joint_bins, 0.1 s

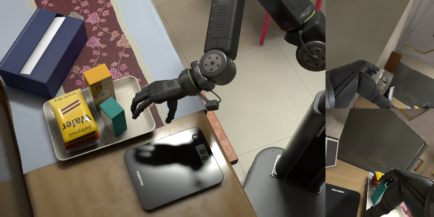R joints 20 131 -25 126 -123 59 -67, 420 -525 129, 37 -21 -91, 38 -85 35, 72, tips 13 -3 104, 17 82 106, 3 82 105, -11 83 102, -23 83 88. L joints 45 40 -8 142 -115 55 -89, 400 72 271, 7 -99 -13, -93 -2 -37, 81, tips 13 10 103, 18 -89 104, 3 -89 105, -11 -90 102, -24 -88 86. Torso joints 888. Camera 867 -301 1024, -46 -20 -86, -40 92 0

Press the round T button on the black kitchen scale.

135 128 121 133 122 117 122 230 128 128 128 128 128 128 128 128 128 128 128 128 128 128 128 128 128 128 128 128 128 128 255 128 128 128 128 128 128 128 128 128 128 128 128 128 128 128 128
